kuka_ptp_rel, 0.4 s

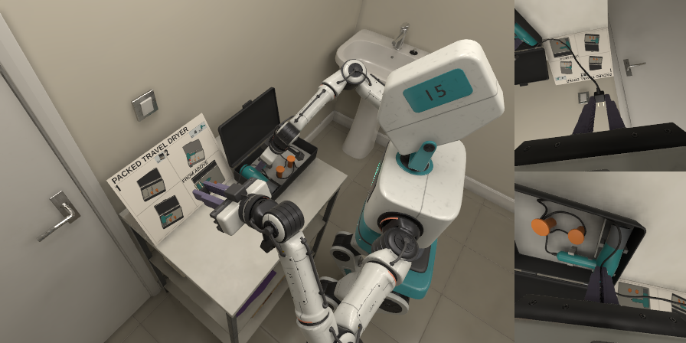R joints 114 9 -118 89 91 -64 87, 553 -25 94, 39 -4 -92, 12 99 1, 3. L joints 101 77 -50 104 90 -77 14, 523 378 454, 86 -23 -45, 26 96 0, 23. Torso joints 314. Base. Camera 220 748 1106, 26 -57 -78, -90 -43 2

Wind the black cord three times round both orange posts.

R: PTP_REL {A1 1.29, A2 1.92, A3 -1.18, A4 3.15, A5 0.89, A6 -2.26, A7 7.67}
R: GRIP(0.5)
L: PTP_REL {A1 4.02, A2 -2.80, A3 -2.55, A4 2.25, A5 -0.36, A6 -1.67, A7 4.20}
L: GRIP(0.2)
SET_torso({t1 -3.1})
